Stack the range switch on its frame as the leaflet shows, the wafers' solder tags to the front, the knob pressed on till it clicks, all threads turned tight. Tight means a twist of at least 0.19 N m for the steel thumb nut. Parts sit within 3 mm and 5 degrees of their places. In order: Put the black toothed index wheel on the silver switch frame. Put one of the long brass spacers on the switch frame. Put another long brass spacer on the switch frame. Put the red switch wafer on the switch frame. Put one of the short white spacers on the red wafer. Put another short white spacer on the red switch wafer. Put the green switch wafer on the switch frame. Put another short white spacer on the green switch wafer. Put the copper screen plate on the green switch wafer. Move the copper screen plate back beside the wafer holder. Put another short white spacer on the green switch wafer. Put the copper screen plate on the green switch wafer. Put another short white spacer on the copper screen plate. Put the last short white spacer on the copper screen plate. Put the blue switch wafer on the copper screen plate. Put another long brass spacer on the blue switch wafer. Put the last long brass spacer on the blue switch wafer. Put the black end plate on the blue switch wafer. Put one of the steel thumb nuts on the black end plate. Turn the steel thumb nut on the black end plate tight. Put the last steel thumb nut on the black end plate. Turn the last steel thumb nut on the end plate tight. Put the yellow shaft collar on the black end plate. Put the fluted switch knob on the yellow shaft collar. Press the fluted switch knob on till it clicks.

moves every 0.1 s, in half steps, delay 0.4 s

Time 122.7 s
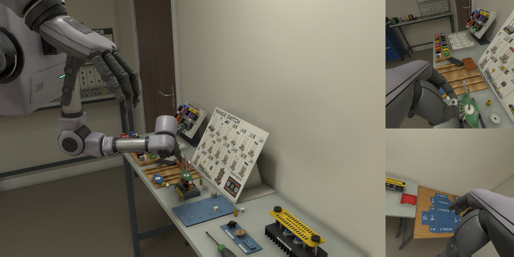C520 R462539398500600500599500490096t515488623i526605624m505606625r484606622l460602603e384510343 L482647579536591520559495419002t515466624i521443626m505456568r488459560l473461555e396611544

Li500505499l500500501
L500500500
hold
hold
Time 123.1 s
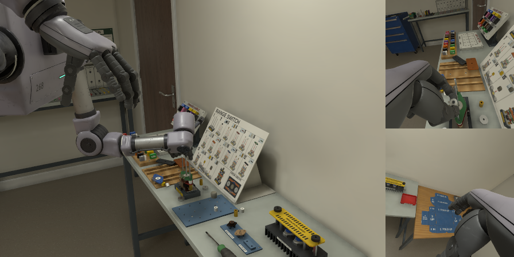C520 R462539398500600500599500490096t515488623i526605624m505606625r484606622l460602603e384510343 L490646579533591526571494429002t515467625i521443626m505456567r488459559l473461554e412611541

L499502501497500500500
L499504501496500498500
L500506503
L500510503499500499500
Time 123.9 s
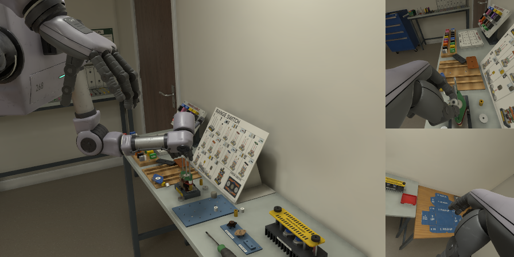C520 R462539398500600500599500490096t515488623i526605624m505606625r484606622l460602603e384510343 L490647579534591524571492430002t515467625i521443626m505456567r488459560l473461555e412611542

L497566500
L500560500
L500544500
L500524500
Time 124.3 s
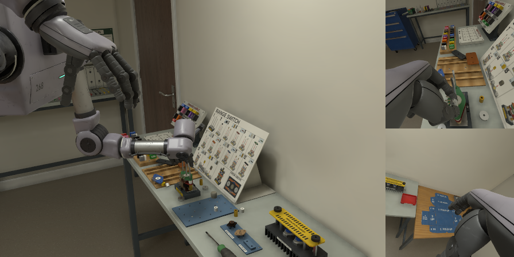C520 R462539398500600500599500490096t515488623i526605624m505606625r484606622l460602603e384510343 L490655579534591524571492430002t515467625i521443626m505456567r488459560l473461555e412611542

L500510500
L500502500
hold
hold
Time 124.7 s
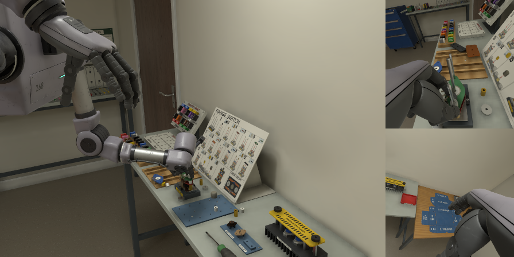C520 R462539398500600500599500490096t515488623i526605624m505606625r484606622l460602603e384510343 L490666579534591524570492430002t515467625i521443626m505456567r488459560l473461555e412611541

Lt501497499i500503499
Lt500499500i500501500
Lt500501500i500499500
hold
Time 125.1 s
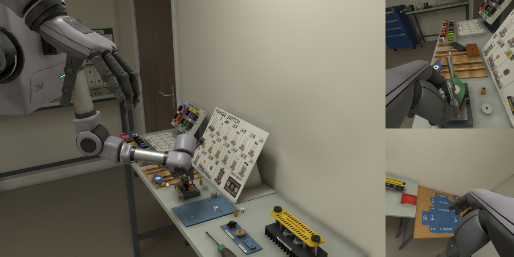C520 R462539398500600500599500490096t515488623i526605624m505606625r484606622l460602603e384510343 L490667579534591524570492430002t515467625i521443626m505456567r488459560l473461555e412611541

Lt500501500i500499500
Lt500501500i500499500
Lt500504500i500496500
Lt500506499i501493499m500500503r500501503l500501502
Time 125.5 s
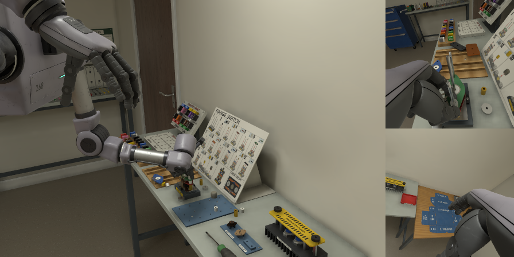C520 R462539398500600500599500490096t515488623i526605624m505606625r484606622l460602603e384510343 L490667579534591524570492430004t515468625i521442626m505456567r488459560l473461555e412611541

Lt500504499m500500505r500501504l500501503
Lt500500499m500500505r500501504l500501504
Li500499500m500500504r500500503
hold
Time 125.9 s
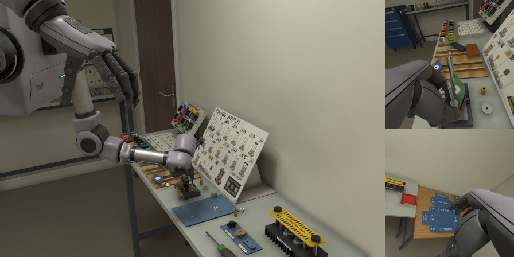C520 R462539398500600500599500490096t515488623i526605624m505606625r484606622l460602603e384510343 L490667579534591524570492430008t515471625i522440626m505456568r488459560l473461555e412611541

L495498494l500500501
L485492484
L478490480
L476490487
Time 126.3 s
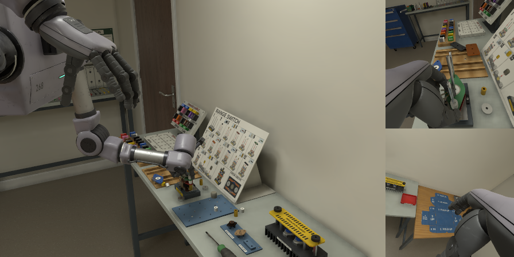C520 R462539398500600500599500490096t515488623i526605624m505606625r484606622l460602603e384510343 L490667579534591524570492430012t515472624i522435625m505457573r489460565l473463559e412611541

L473490503499502501500
L464490529500506503500
L453492555501510504500t500504500i501496500
L445494576503512506500t500508500i501492500
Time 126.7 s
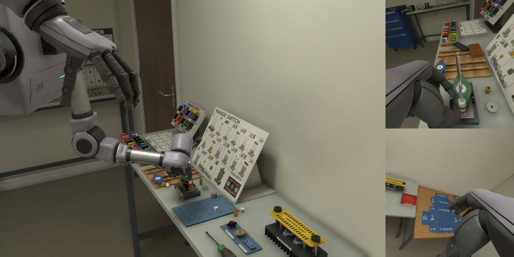C520 R462539398500600500599500490096t515488623i526605624m505606625r484606622l460602603e384510343 L487665576534591524570492430011t515472624i522435625m505457574r489460566l473463559e409611539

L445496587503512506500t500511500i501490500
L452500595501512504500t500512500i501489500
L463504598501510504500t500511500i501489500
L474510604501510501500t500511500i501489500
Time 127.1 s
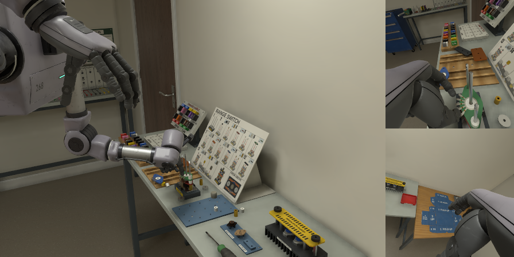C520 R462539398500600500599500490096t515488623i526605624m505606625r484606622l460602603e384510343 L478663584533592522567493426014t515474624i522433625m505457574r489460566l473463559e401611544

L490516606500508500500t500511500i501489500
L501522606500508500500t500512500i501489500
L512526604501508499500t500512500i501489500
L518530601501508499500t500512500i501489500
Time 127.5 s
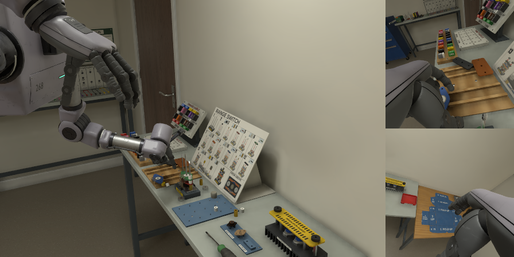C520 R462539399500600500599500490096t515488623i526605624m505606625r484606622l460602603e384510343 L470664601532592521561496421032t515486624i523422626m505457574r489460566l473463559e390606564

L521532598500508500500t500511499i501489499
L523530594501508501500
L519526581501506501500
L515520560501504501500t500502500
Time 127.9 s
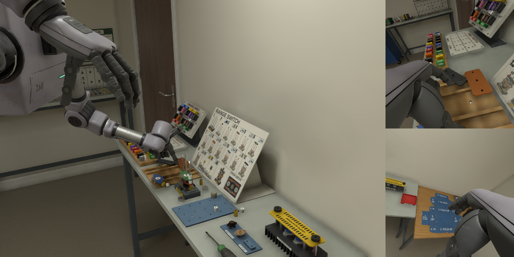C520 R462539398500600500599500490096t515488623i526605624m505606625r484606622l460602603e384510343 L470669626534592519556496417056t515502624i525406626m505457574r489460566l473463559e391599581

L510514537501504501500
hold
hold
hold
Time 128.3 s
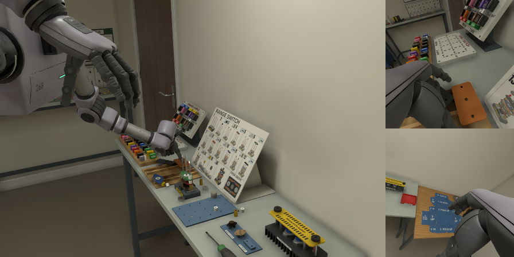C520 R462539398500600500599500490096t515488623i526605624m505606625r484606622l460602603e384510343 L474675645534592517551497414069t515510623i526397625m505457574r489460566l473463559e401596587

hold
hold
hold
L501502499
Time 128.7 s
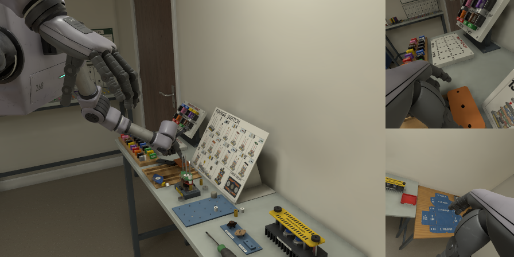C520 R462539398500600500599500490096t515488623i526605624m505606625r484606622l460602603e384510343 L475676648534593517550498413070t515511623i526397625m505457574r489460566l473463559e405596587

hold
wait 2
L504510502
L510524505
L513530505
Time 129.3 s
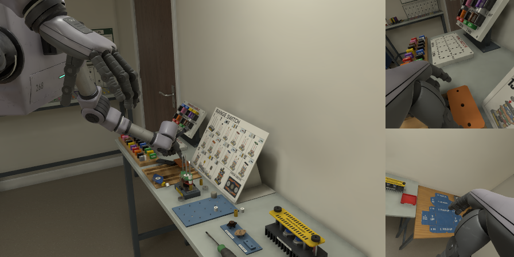C520 R462539398500600500599500490096t515488623i526605624m505606625r484606622l460602603e384510343 L476677648534593517550498414070t515511623i526397625m505457574r489460566l473463559e405597587

L511530506
L508526506
L507520504
L504512502
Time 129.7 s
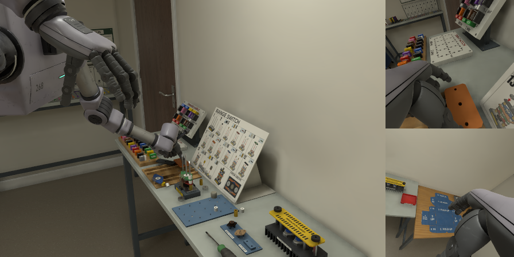C520 R462539398500600500599500490096t515488623i526605624m505606625r484606622l460602603e384510343 L477680649534593517550498414070t515511623i526397625m505457574r489460566l473463559e408598585

hold
hold
Lt500499500i499505501
Lt500496501i499508501
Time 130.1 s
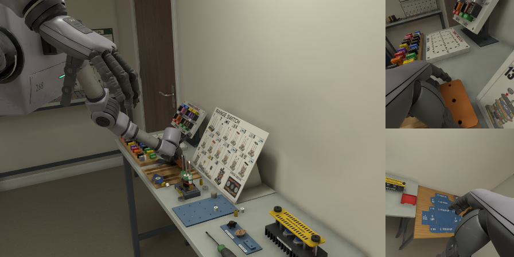C520 R462539398500600500599500490096t515488623i526605624m505606625r484606622l460602603e384510343 L479685650534593517550498413070t515511623i526397625m505457574r489460566l473463559e415599581

hold
Lt500494501i499506500
Lt500496501i500501500
Lt500492502i500506501m500500499r500500499l500500499
Lt500489502i499511502m500500497r500500497l500500497
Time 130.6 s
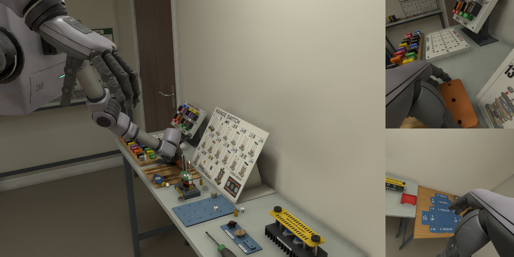C520 R462539398500600500599500490096t515488623i526605624m505606625r484606622l460602603e384510343 L479685649534593517550498414066t515510624i525401625m505457574r489460566l473463559e416599581

hold
Lt501489502i499512502m500500497r500500497
Lm500500497r500500497l500500498
Li499511501m500500497l500500498
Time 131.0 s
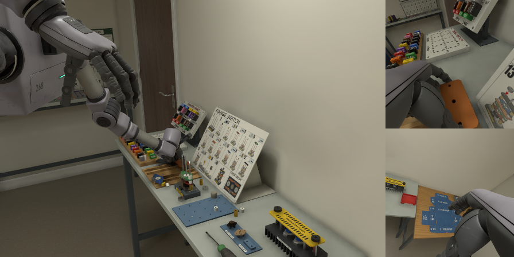C520 R462539398500600500599500490096t515488623i526605624m505606625r484606622l460602603e384510343 L479685649534593517550498414062t515507624i525403625m505457574r489460565l473463559e416599581

Lm500500497r500500497l500500498
Lm500500497r500499497l500500498
L500498500
L500488500m500500497r500499498l500499498
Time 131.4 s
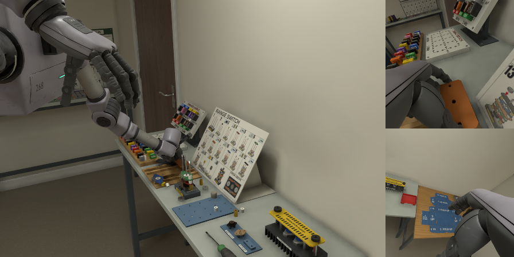C520 R462539398500600500599500490096t515488623i526605624m505606625r484606622l460602603e384510343 L479685650534593517550498414061t514506624i525404626m505456569r489460561l473463556e416599581

L499474499
L496466487m500499497r500499498l500499498
L494462473
L490452452
L488440435497500500500t502489502r500499500l500499499
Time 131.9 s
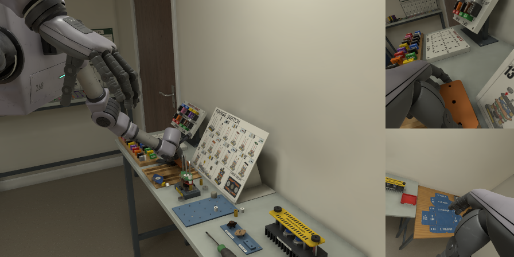C520 R462539398500600500599500490096t515488623i526605624m505606625r484606622l460602603e384510343 L479684649534593517550498414061t514507624i525404626m505456566r488459558l473462553e415599581

L485434423
L484430419
L483430415
L484434413499500499500
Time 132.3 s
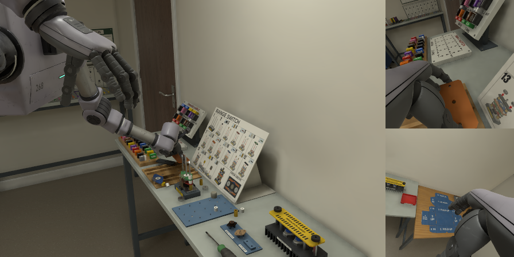C520 R462539398500600500599500490096t515488623i526605624m505606625r484606622l460602603e384510343 L477675644534593517550498414062t514507624i525404626m505455563r488458556l473461551e404598585

L486438412
L486440409
L490448405500500500500
L497456401
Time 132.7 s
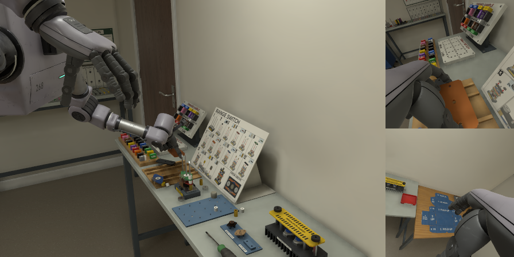C520 R462539398500600500599500490096t515488623i526605624m505606625r484606622l460602603e384510343 L474661626534593516550497414062t515506624i525404626m505455563r488457556l472461551e392595587

L513470403
L525480407501500501500
L529492429
L526498451
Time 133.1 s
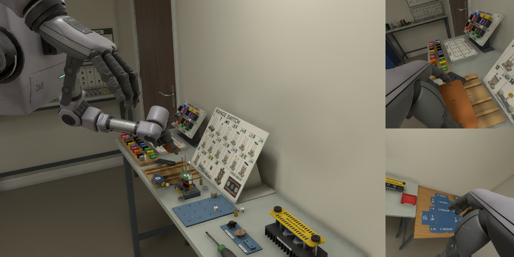C520 R462539399500600500599500490096t515488623i526605624m505606625r484606622l460602603e384510343 L470648607534592516550496414062t515506624i525404626m505455563r488457556l472461551e385598579

L513502479
hold
L500500500500500500500
hold
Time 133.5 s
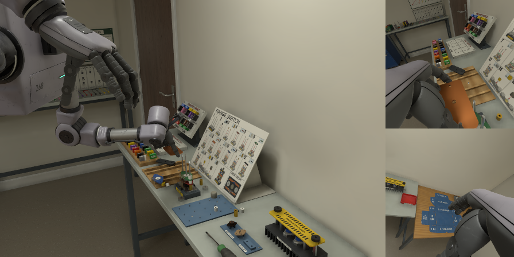C520 R462539398500600500599500490096t515488623i526605624m505606625r484606622l460602603e384510343 L474644588534593517550497414062t515506624i525404626m505455563r488457556l472461551e390608556

hold
hold
hold
L500498503
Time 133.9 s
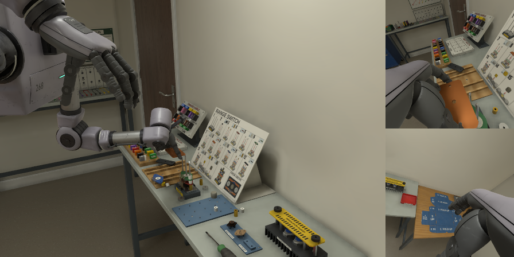C520 R462539398500600500599500490096t515488623i526605624m505606625r484606622l460602603e384510343 L476644586534593517550497414062t515506624i525404626m505455563r488457556l472461551e392609552

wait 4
L500500500
hold
hold
hold
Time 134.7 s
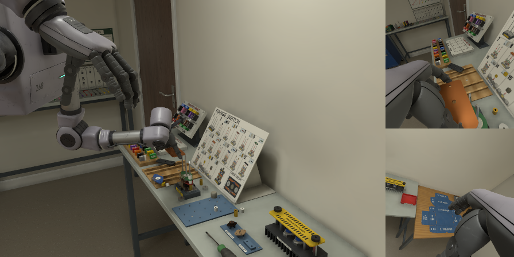C520 R462539398500600500599500490096t515488623i526605624m505606625r484606622l460602603e384510343 L476644586534593517550497414062t515506624i525404626m505455563r488457556l472461551e392609553

L516500502
L534502504
L547502506
L544502506
L531506504
L516512502
L504518502
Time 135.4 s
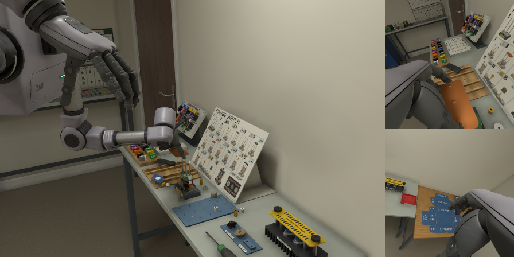C520 R462539398500600500599500490096t515488623i526605624m505606625r484606622l460602603e384510343 L481644587534593517550497414062t515506624i525404626m505455563r488457556l472461551e395610553

L501520501
L500522500
L499522499
L500518500
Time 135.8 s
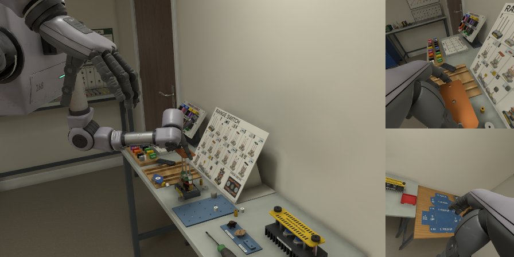C520 R462539398500600500599500490096t515488623i526605624m505606625r484606622l460602603e384510343 L486646587534593517550497414062t515506624i525404626m505455563r488457556l472461551e402610552

L500514500
L500508500
hold
hold
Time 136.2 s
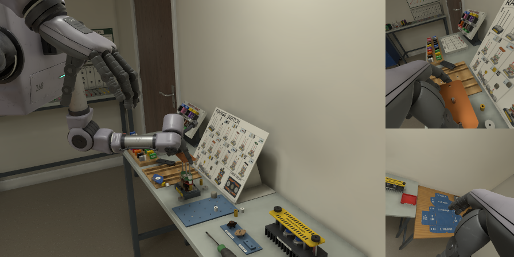C520 R462539398500600500599500490096t515488623i526605624m505606625r484606622l460602603e384510343 L486651587534593517550497414062t515506624i525404626m505455563r488457556l472461551e402610552

L500516500t500491502i499510501l500499500
L500536500t500493501i499508501
L500548500t501494501i500506501m500500501r500501501l500500501
L500552500t502495501m500500502r500501502l500501502
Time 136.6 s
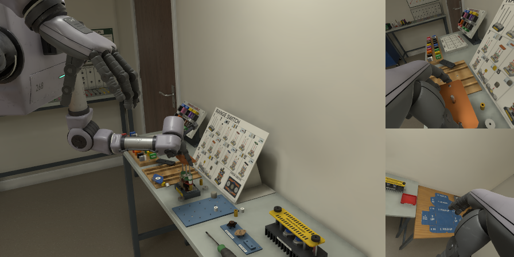C520 R462539398500600500599500490096t515488623i526605624m505606625r484606622l460602603e384510343 L486652587534593517550497414062t515506624i525404626m505455563r488457556l472461551e402610551

L500548497499500501500t500497500i500502500m500500503
L496542498t498495501i500501500m500501503r500501502l500501502
L500520500m500501503r500501502l500501502
Lr500501503
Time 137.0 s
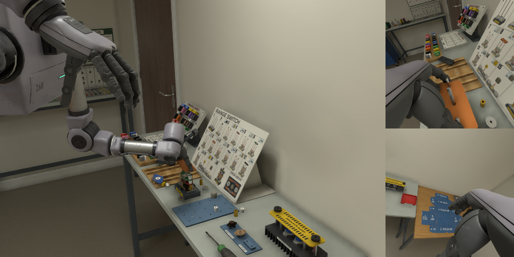C520 R462539399500600500599500490096t515488623i526605624m505606625r484606622l460602603e384510343 L486659588534592517550497414060t517506625i525406626m505455563r488457557l472460551e402610551

Lt500496501m500500502l500500502
Lm500500502
L499502501t501497501i500502501m500500501l500500501
Lt500499500i500501500m500500499l500500499
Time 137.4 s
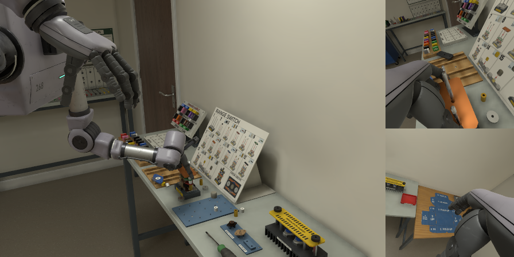C520 R462539398500600500599500490096t515488623i526605624m505606625r484606622l460602603e384510343 L486666587533593516550497414062t515507624i525404626m505456567r488459559l473461554e403611549

Lt499500500i500499500r500500499
L500500500t499500500
Li500499500
Lt500501500i500499500
Lt500502500i500497500
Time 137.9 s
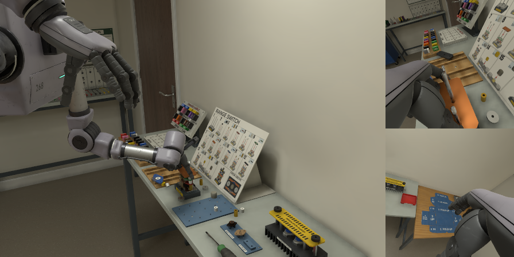C520 R462539398500600500599500490096t515488623i526605624m505606625r484606622l460602603e384510343 L486666587533593516550497414063t516508624i525404626m505456568r488459561l473461555e403611550

Lt501505499i501493499m500500502r500500502l500501502
Lt501503499i501493499m500500504r500501504l500501503
Lm500500505r500501505l500501504
Li500499500m500500504l500500503
Lt500499500m500500503r500500502l500500502
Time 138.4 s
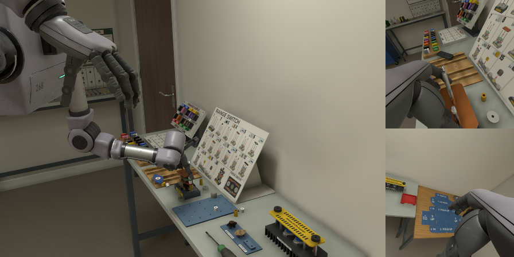C520 R462539398500600500599500490096t515488623i526605624m505606625r484606622l460602603e384510343 L486666587533593516550497414066t515510624i525402626m505456567r488459560l473461554e403611549

hold
Lr500500501l500500501
hold
hold
